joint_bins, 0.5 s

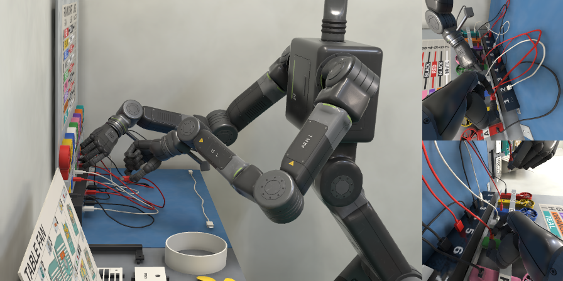R joints 40 15 -21 69 64 -54 -105, 658 -124 103, 76 7 -64, -5 100 5, 2, tips 17 35 106, 19 59 108, 7 46 62, -11 43 56, -23 42 51. L joints 36 24 -52 108 10 -59 -25, 530 50 120, 71 26 -65, -34 94 0, 5, tips 16 -33 107, 20 -60 107, 6 -45 62, -10 -43 56, -22 -42 51. Torso joints 338. Base. Camera 551 1601 601, -15 -96 -23, -99 14 6

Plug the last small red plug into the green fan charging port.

130 127 129 121 135 128 120 0 130 136 122 130 122 122 128 128 129 128 128 128 128 128 128 128 128 128 128 128 128 128 0 128 128 128 128 128 128 128 128 128 128 128 128 128 128 128 128 128 128 128
